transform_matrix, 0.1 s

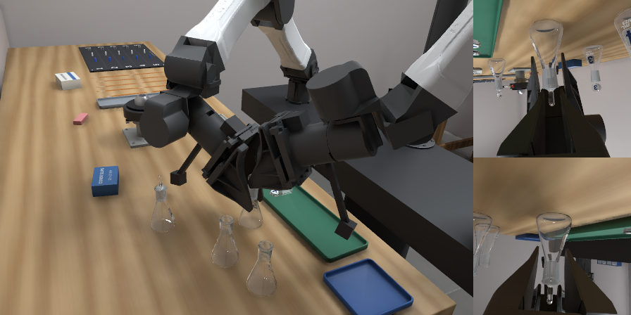R 384 64 46, -47 71 -52, -85 -53 3, 32. L 380 72 87, 50 -74 -44, 83 56 0, 19. Camera 653 541 417, -39 -79 -47, -91 42 4
right matrix: 0.255 -0.847 -0.466 0.384 -0.457 -0.530 0.714 0.064 -0.852 0.031 -0.522 0.046; gripper: 0.032
left matrix: -0.246 0.830 0.500 0.380 0.368 0.557 -0.745 0.072 -0.897 0.000 -0.442 0.087; gripper: 0.019

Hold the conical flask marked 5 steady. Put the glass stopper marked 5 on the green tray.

right matrix: 0.253 -0.848 -0.465 0.384 -0.456 -0.528 0.716 0.065 -0.853 0.031 -0.521 0.046; gripper: 0.027
left matrix: -0.244 0.830 0.501 0.381 0.366 0.557 -0.745 0.072 -0.898 0.001 -0.440 0.088; gripper: 0.015
